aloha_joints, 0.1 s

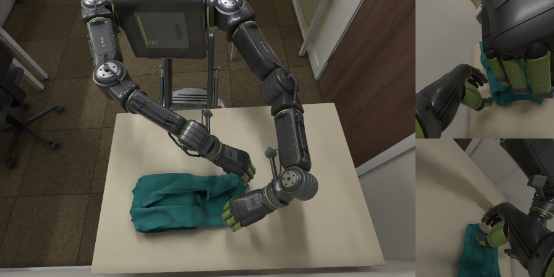R joints 89 -18 -90 42 103 -48 -35, 530 265 74, 19 8 -98, 5 99 9, 34, tips 15 22 125, 21 71 125, 4 72 125, -12 72 122, -28 74 109. L joints 79 32 -57 37 103 -79 -76, 652 273 70, 14 -8 -99, -29 95 -12, 38, tips 15 -20 125, 21 -74 125, 4 -74 126, -13 -73 122, -28 -76 109. Torso joints 259. Base. Camera 759 220 780, -43 -7 -90, -7 100 -4
[1.375, 0.560, -0.994, 0.643, 1.794, -1.380, -1.324, 0.40, 0.015, -0.020, 0.125, 0.021, -0.074, 0.125, 0.004, -0.074, 0.126, -0.013, -0.073, 0.122, -0.028, -0.076, 0.109, 1.557, -0.316, -1.574, 0.733, 1.791, -0.829, -0.616, 0.36, 0.015, 0.022, 0.125, 0.021, 0.071, 0.125, 0.004, 0.072, 0.125, -0.012, 0.072, 0.122, -0.028, 0.074, 0.109, 0.259, 0.000, 0.000, 0.000]

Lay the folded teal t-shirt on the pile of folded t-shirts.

[1.390, 0.559, -1.003, 0.639, 1.801, -1.386, -1.319, 0.40, 0.015, -0.020, 0.125, 0.021, -0.073, 0.125, 0.004, -0.073, 0.125, -0.013, -0.073, 0.122, -0.028, -0.075, 0.109, 1.568, -0.313, -1.569, 0.740, 1.791, -0.836, -0.607, 0.36, 0.015, 0.022, 0.125, 0.021, 0.072, 0.125, 0.004, 0.072, 0.125, -0.012, 0.072, 0.122, -0.028, 0.074, 0.109, 0.234, 0.000, 0.000, 0.000]
